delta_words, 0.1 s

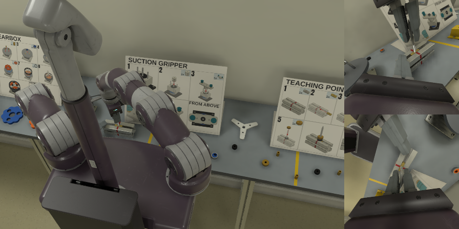R -294 1317 1016, 1 100 0, -39 0 92, 16. L -356 1354 1011, 68 20 71, 57 47 -68, 0. Base. Camera 1417, -4 79 61, 100 5 0

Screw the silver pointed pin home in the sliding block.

R right 0 ccw 29 L down 6 away 1 tipnear 1 tipleft 1 B500500500
